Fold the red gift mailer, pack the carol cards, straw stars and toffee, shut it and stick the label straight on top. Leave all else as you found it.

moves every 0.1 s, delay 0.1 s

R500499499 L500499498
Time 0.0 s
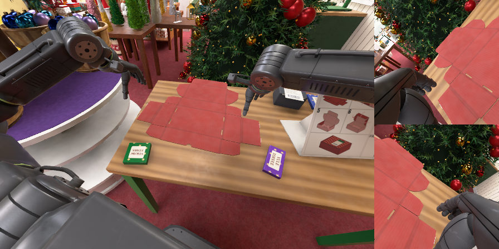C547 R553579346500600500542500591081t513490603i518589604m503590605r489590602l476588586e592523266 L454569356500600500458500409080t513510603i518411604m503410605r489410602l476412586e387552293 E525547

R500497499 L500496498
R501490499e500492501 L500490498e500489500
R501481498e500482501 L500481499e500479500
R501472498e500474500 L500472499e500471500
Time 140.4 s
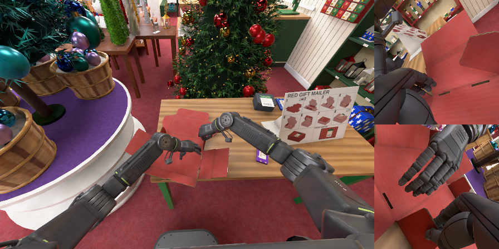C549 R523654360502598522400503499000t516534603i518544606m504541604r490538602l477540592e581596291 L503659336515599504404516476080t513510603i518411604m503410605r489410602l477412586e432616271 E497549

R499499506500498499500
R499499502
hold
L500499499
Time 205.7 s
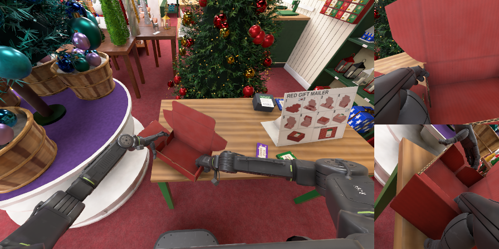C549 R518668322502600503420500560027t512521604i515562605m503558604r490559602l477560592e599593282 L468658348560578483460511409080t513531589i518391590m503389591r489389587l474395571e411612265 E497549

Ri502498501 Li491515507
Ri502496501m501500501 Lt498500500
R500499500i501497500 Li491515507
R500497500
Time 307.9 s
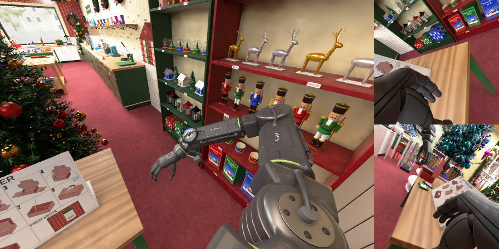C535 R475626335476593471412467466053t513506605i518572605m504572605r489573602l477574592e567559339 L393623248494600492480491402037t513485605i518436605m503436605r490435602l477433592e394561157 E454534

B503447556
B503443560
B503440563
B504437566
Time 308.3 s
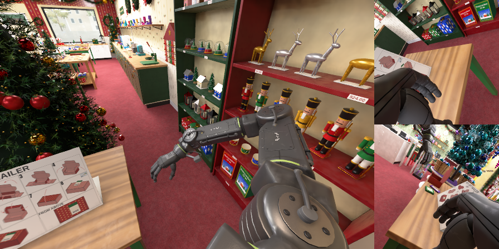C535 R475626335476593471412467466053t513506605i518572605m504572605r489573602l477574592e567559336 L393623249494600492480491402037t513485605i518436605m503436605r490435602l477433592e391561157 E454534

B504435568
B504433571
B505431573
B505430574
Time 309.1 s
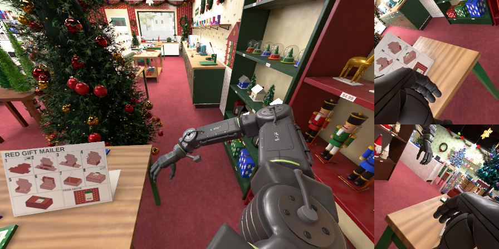C535 R475626335476593471412467466053t513506605i518572605m504572605r489573602l477574592e566559341 L393623249494600492480491402037t513485605i518436605m503436605r490435602l477433592e395561157 E454534

B505429575
B505430574
B505431572
B504433571
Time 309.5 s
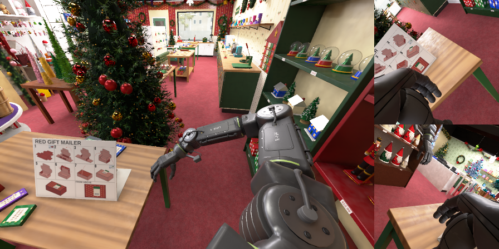C535 R475626335476593471412467466053t513506605i518572605m504572605r489573602l477574592e566559340 L393623249494600492480491402037t513485605i518436605m503436605r490435602l477433592e394561157 E454534

B504435569
B504437566
B503440563
B503443560
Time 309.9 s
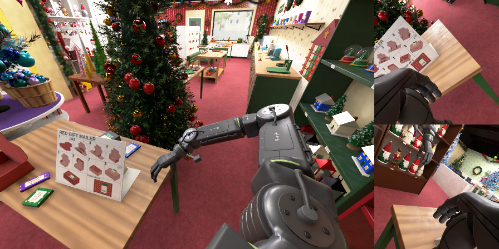C535 R475626335476593471412467466053t513506605i518572605m504572605r489573602l477574592e567559336 L393623248494600492480491402037t513485605i518436605m503436605r490435602l477433592e390561157 E454534

B503446557
B503450553
B502454549
B501458544
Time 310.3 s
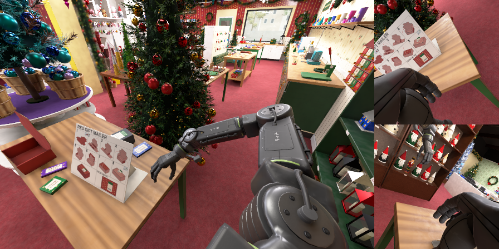C535 R475626334476593471412467466053t513506605i518572605m504572605r489573602l477574592e567559336 L393623248494599492480491402037t513485605i518436605m503436605r490435602l477433592e390561157 E454534

B501462539
B501467535
B501472530
B501477525
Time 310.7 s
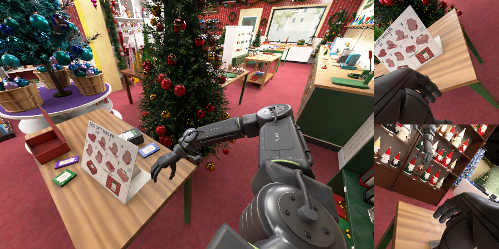C535 R475626334476593471412467466053t513506605i518572605m504572605r489573602l477574592e566559337 L393623248494599492480491402037t513485605i518436605m503436605r490435602l477433592e392561156 E454534

B500481519
B500486514
B500492508
B501496503
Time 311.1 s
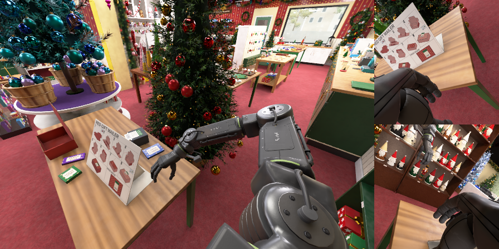C535 R475626334476593471412467466053t513506605i518572605m504572605r489573602l477574592e567559336 L393623248494599492480491402037t513485605i518436605m503436605r490435602l477433592e391561156 E454534

B503492500
B508481500
B513467500
B517456499
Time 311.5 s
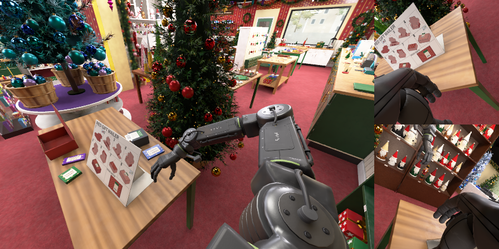C534 R476625335476593472412467465053t513506605i518572605m504572605r489573602l477574592e569559341 L394623249495600493480492402037t513485605i518436605m503436605r490435602l477433592e393562162 E454535

B520447499
B522443499
B523442499
B522445499
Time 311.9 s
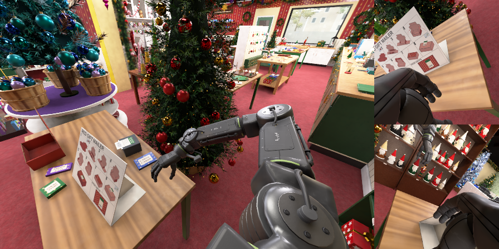C535 R475626335476593471412467466053t513506605i518572605m504572605r489573602l477574592e567559335 L393623249494599492480491402037t513485605i518436605m503436605r490435602l477433592e390561157 E454534

B519450500
B516459500
B512470499
B506484499
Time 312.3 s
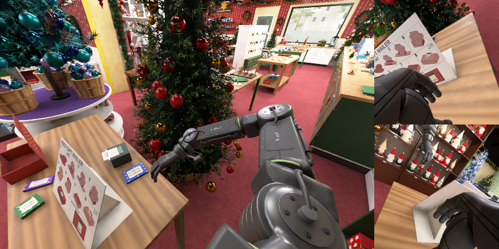C535 R475626334476593471412466466053t513506605i518572605m504572605r489573602l477574592e567559335 L393622248494599492480491402037t513485605i518436605m503436605r490435602l477433592e391561156 E454534

hold
hold
hold
hold
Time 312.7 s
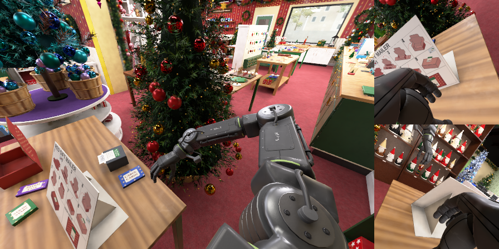C535 R475626334476593471412467466053t513506605i518572605m504572605r489573602l477574592e567559335 L393623248494600492480491402037t513485605i518436605m503436605r490435602l477433592e391561156 E454534

hold
hold
hold
hold
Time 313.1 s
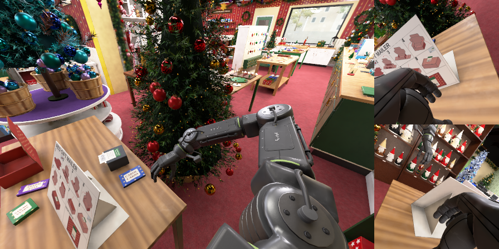C535 R475626334476593471412467466053t513506605i518572605m504572605r489573602l477574592e567559335 L393623248494599492480491402037t513485605i518436605m503436605r490435602l477433592e391561156 E454534

hold
hold
hold
hold
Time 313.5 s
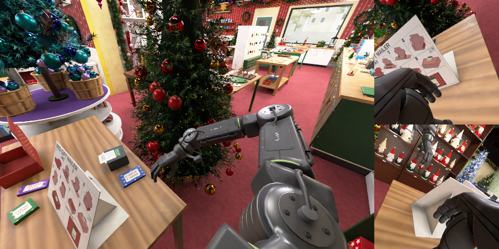C535 R475626334476593471412467466053t513506605i518572605m504572605r489573602l477574592e567559336 L393623248494600492480491402037t513485605i518436605m503436605r490435602l477433592e391561157 E454534

E503501
E519510
E549526
E580543
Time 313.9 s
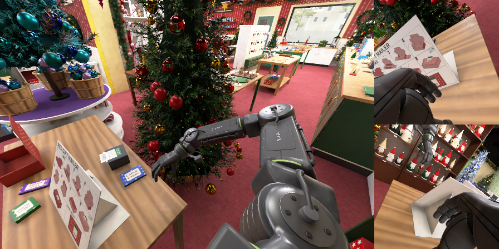C535 R477626335476593472412467467053t513506605i518572605m504572605r489573602l477574592e569559335 L394622250494600492478491403037t513485605i518436605m503436605r490435602l477433592e389561159 E455535

E599554
E597553
E574540
hold
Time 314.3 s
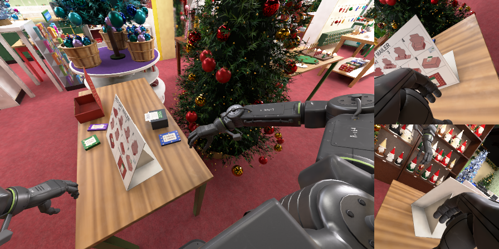C548 R522621337466593484406467505053t513506605i518572605m504572605r489573602l477574592e606554300 L412617292491600495442491419037t513485605i518436605m503436605r490435602l477433592e372556210 E478548

hold
hold
hold
hold
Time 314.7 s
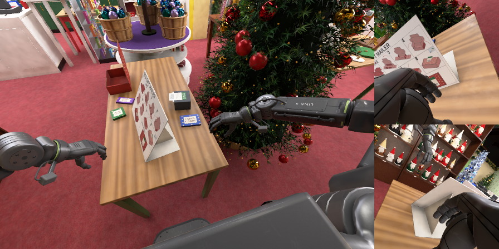C551 R533619335465593487407467515053t513506605i518572605m504572605r489573602l477574592e613553290 L419616302491600496434491426037t513485605i518436605m503436605r490435602l477433592e371555224 E484551

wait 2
R499499500
R494496505503502502500
R485492515507504504500
R473485528513507507500
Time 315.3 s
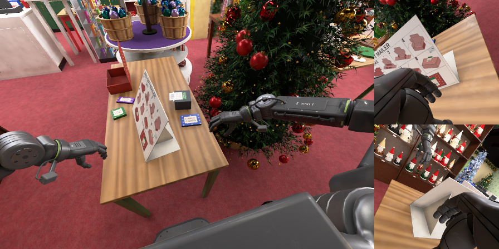C551 R531618337463592491408465515053t513506605i518572605m504572605r489573602l477574592e612553290 L419616302491600496434491426037t513485605i518436605m503436605r490435602l477433592e370555224 E484551

R461478540518512509500e487509516
R452471550522516512500
R448465556523522514500
R449460560523527514500
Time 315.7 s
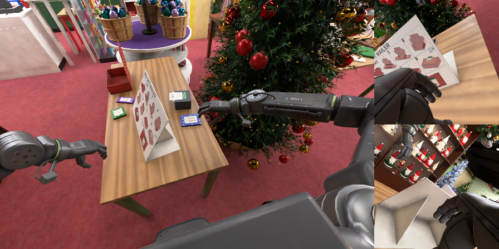C551 R516610354453586518416450520053t513506605i518572605m504572605r490573602l477574592e608556297 L419616302491600496434491426037t513485605i518436605m503436605r490435602l477433592e371555224 E484551

R456460560519533513500
R469465557514538511500e475540516
R485475551506542508500e474548511
R503491542497543504500e475553504
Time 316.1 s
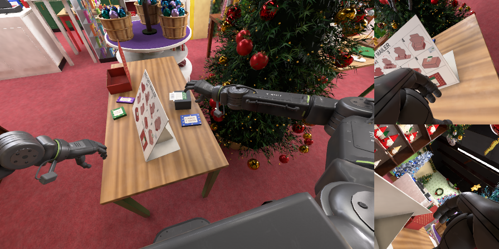C551 R503597375457574552436435541053t513506605i518572605m504572605r490573602l477574592e599567303 L419616301491600496434491426037t513485605i518436605m503436605r490435602l477433592e371555224 E484551

R519508531487542500500e476554498
R531524517480538497500e477553493
R537536503474532495500e480550488
R539543490471526494500e483545485
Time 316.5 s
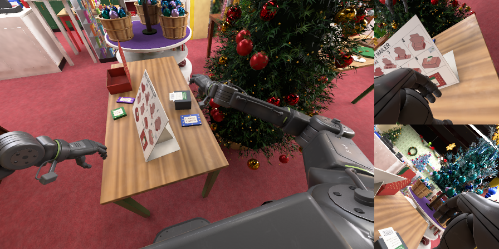C551 R512603383482585549462448576053t513506605i518572605m504572605r490573602l477574592e592584302 L419616301491600496434491426037t513485605i518436605m503436605r490435602l477433592e371555224 E484551

R536543482471520494500e485538484
R531538478474514495500e488531485
R524529480479509496500e491523487
R516518485486506497500e493515492
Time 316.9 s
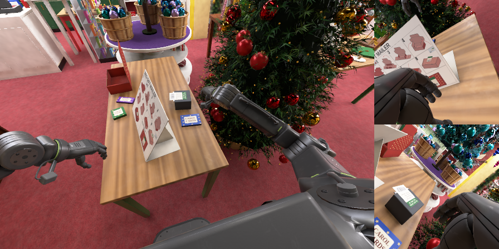C551 R523616377493596525475474593053t513506605i518572605m504572605r490573602l477574592e589594297 L419616301491600496434491426037t513485605i518436605m503436605r490435602l477433592e371555224 E484551

R508509491
R503503496
hold
hold
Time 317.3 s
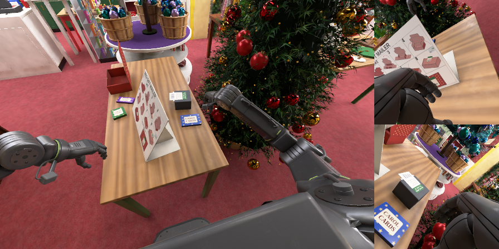C551 R525619374496599517479483596053t513506605i518572605m504572605r490573602l477574592e588598295 L419616302491600496434491426037t513485605i518436605m503436605r490435602l477433592e371555224 E484551

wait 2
R501502499 L501502499
R501508499e499509501 L501508499e500509501
R501518499e499518501 L500518499e500518501
R500526499e499526501 L500525499e500526501
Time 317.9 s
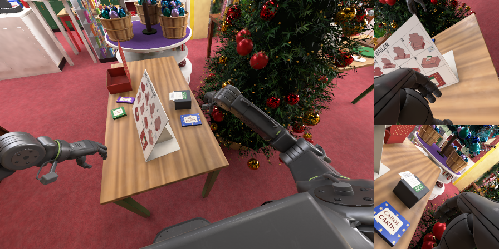C551 R525620374496598517479483596053t513506605i518572605m504572605r490573602l477574592e587597295 L419617302491600496434491426037t513485605i518436605m503436605r490435602l477433592e371554224 E484551

R500528499e499528500 L500528499e500528501
R500525499e499526501 L501525499e500527501
R501517499e499520501 L501518499e500520501
R501508499
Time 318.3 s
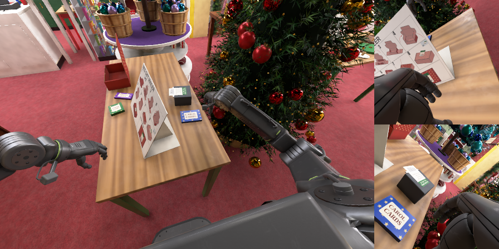C551 R525620374496599517479483596053t513506605i518572605m504572605r490573602l477574592e587597295 L419617301491600496434491426037t513485605i518436605m503436605r490435602l477433592e371554224 E484551

hold
hold
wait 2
Rt500496500i500505499m500502500
Rt500485499i500518496m500511498r500506500l500502499
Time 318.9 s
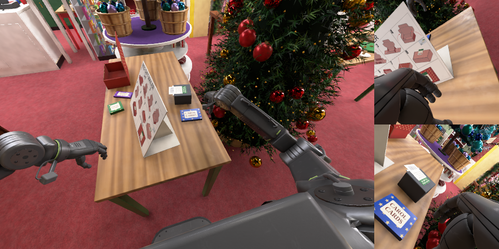C551 R525619374496598517479483596053t513506605i518572605m504572605r490573602l477574592e587598295 L419616302491600496434491426037t513485605i518436605m503436605r490435602l477433592e371555224 E484551

Rt498473493i500528490m500523494r500515498l499509496
Rt500469486i500529487m500530489r500526493l498523487
Rt500477486i500521488m500526488r500527490l497526482
Rr500522488l499519485
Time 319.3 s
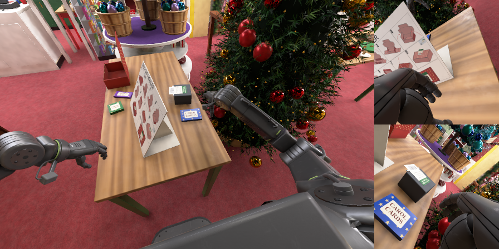C551 R525619374496598517479483596081t512477596i518603594m504600598r489594598l476591584e587598295 L419616302491600496434491426037t513485605i518436605m503436605r490435602l477433592e371555224 E484551

Ri500504497m500507495r500513491
Rr500506495l500505494
R500501500t500502501i500498502m500498502r500497502l501497503
R492509509499500500500t500508506i500492506m500491507r500490508l501495505
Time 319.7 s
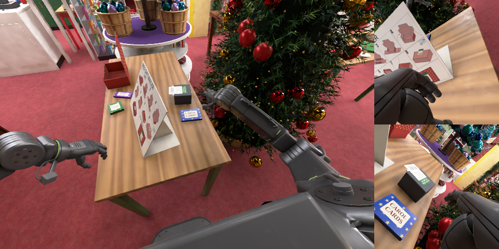C551 R525619374496598517479483596081t512469589i518610590m503610591r489611588l475604571e587598295 L419616302491600496434491426037t513485605i518436605m503436605r490435602l477433592e371555224 E484551

R482519520497500501500t500509508i500493506m500494506r500494505l501497503
R474526529496501501500t500507505i500496502m500499500r500497503l500499501
R470529532496501501500t501496497i500499501m500498501r500499501l500500501
R469530531496502500500t500499499i500496503m500495503r500497502l501498503
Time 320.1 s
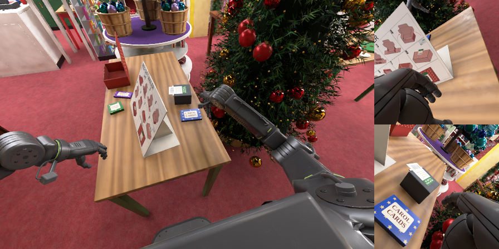C551 R519626382495599513479486597081t512477596i518603595m503605596r489603594l476600576e576600300 L419616302491600496434491426037t513485605i518436605m503436605r490435602l477433592e371555224 E484551

R468530529496502500500t500501500i500497503m500496503r500497502
R467530527496502499500i500497502m500497502
R467528526497502499500t500502502m500499501l500499501
R476520518t500502502
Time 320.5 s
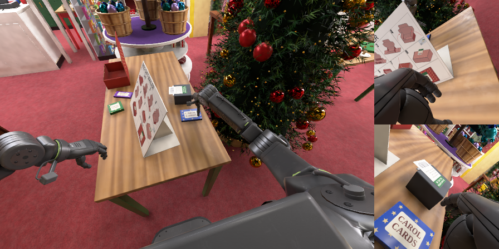C551 R508637392496600507481492598081t513477596i518600598m504600599r489600596l477597578e559599307 L419616301491600496434491426037t513485605i518436605m503436605r490435602l477433592e371555224 E484551

R487510509
Rt500507503i500494503m500497501
Rt500499499i500500501m499500500
Rt500499500i500501500m500501500
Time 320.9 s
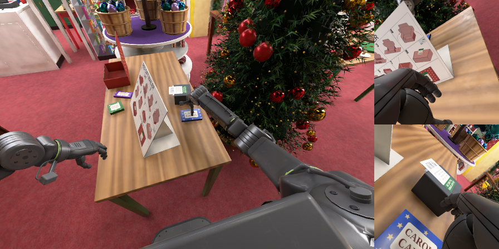C551 R504641395497600506482493598081t513481599i518597599m504598600r489600596l477597579e554598308 L419617301491600496434491426037t513485605i518436605m503436605r490435602l477433592e371555224 E484551

Rt500498499
hold
hold
R501500499
hold
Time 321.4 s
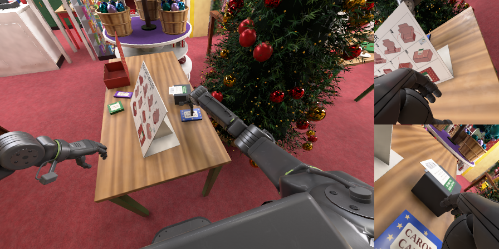C551 R504641395497600507482493598081t513480598i518599599m503600600r489600596l477597579e554598308 L419617301491600496434491426037t513485605i518436605m503436605r490435602l477433592e371555224 E484551

hold
R502514501497502499500
R502528501494503497500
R502534501494503497500
R502530500496502498500
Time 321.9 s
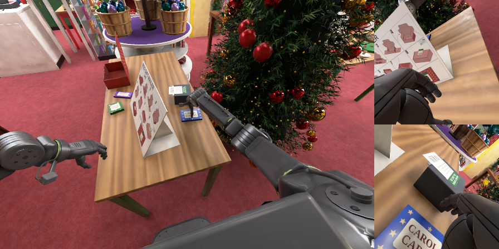C551 R504648396499600501484498599081t513479598i518599599m503600600r489600596l477597579e550597309 L419617301491600496434491426037t513485605i518436605m503436605r490435602l477433592e371555224 E484551

R502524500
R502519499
R501512499
R501506498
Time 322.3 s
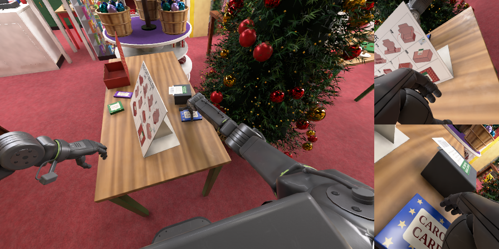C551 R504655396500600500485500599081t513479598i518599599m503600600r489600596l477597579e546597309 L419616301491600496434491426037t513485605i518436605m503436605r490435602l477433592e371555224 E484551

hold
hold
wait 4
R501498499
hold
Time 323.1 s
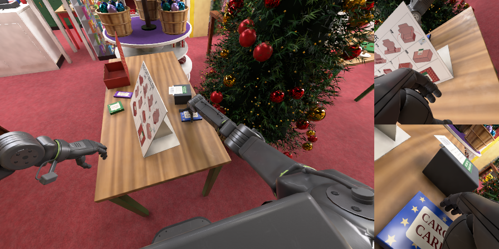C551 R504656396500600500485500599081t513479598i518599599m503600600r489600596l477597579e546597309 L419617301491600496434491426037t513485605i518436605m503436605r490435602l477433592e371555224 E484551

hold
hold
Rt500502502i500495503m500496502r500497502l500497502
Rt500508505i500490506m500491505r500491505l500492506
Rt500511506i500486506m500487505r500488505l500490507
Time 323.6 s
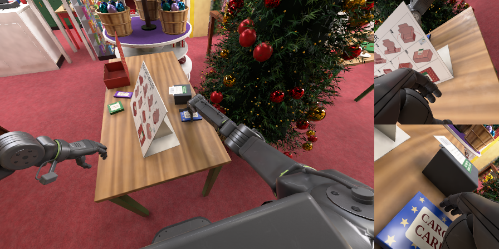C551 R504656396500600500485500599081t513482600i518595602m503596602r490597598l477593582e546597309 L419617301491600496434491426037t513485605i518436605m503436605r490435602l477433592e371555224 E484551

Rt500510504i500493503m500488503r500488504l500491506
Rt500503501i500501500m500496501r500497502l500497502
Rt500504501r500496501l500498501
Rt500521505i500491503m500494501r500497501l500498501
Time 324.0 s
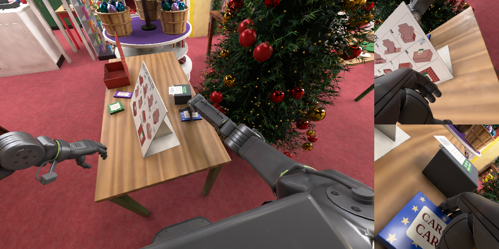C551 R504656396500600500485500599081t513486602i518591604m504588605r490588602l477586587e546597309 L419617301491600496434491426037t513485605i518436605m503436605r490435602l477433592e371555224 E484551

Rt501540504i499479504m500488501r500496501
Rt502553499i499472504m500484501r500493501
hold
Rt502552498m500484500
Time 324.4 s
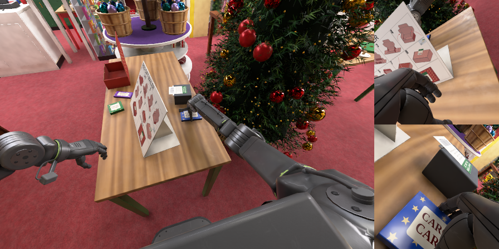C551 R504656396500600500485500599081t513490603i517588604m503587605r489587602l477584588e546597309 L419617302491600496434491426037t513485605i518436605m503436605r490435602l477433592e371555224 E484551

Rt502548499i500477503
Rt502550498i500474503r501492501
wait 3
R501499500
R501487499
R502472498502499501500
R505455492503496502500
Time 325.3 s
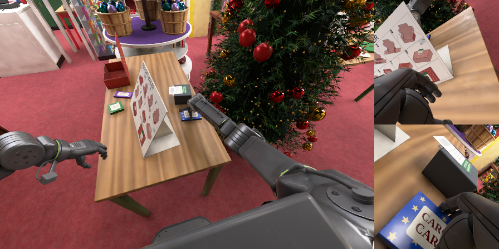C551 R504655396500600500485500599081t513490603i518588604m503587605r490586602l477584588e546597309 L419617301491600496434491426037t513485605i518436605m503436605r490435602l477433592e371555224 E484551

R508444485502494504500t500550498e539500498
R510439478502492504500
R513441473502491504500
R518452465501490503500
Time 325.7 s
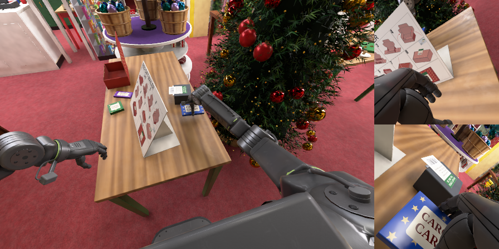C551 R506635391496600503479496598081t513490603i518588604m503587605r490586602l477584588e562598307 L419616301491600496434491426037t513485605i518436605m503436605r490435602l477433592e371555224 E484551

R525464458499490502500
R530474451498489501500
R532479447497488501500t499550498m501484500r500492501e557490478
R531482444497488500500e560481478
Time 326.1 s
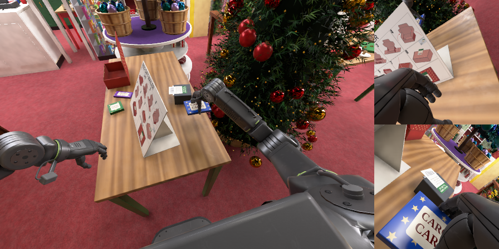C551 R513624379494600503469495595081t513490603i518588604m503587605r490586602l477584588e575598302 L419616301491600496434491426037t513485605i518436605m503436605r490435602l477433592e371555224 E484551

R529482442496488500500e560471479
R527482440496489499500e556466479
R525481440495489498500e550464478
R523481440495490497500
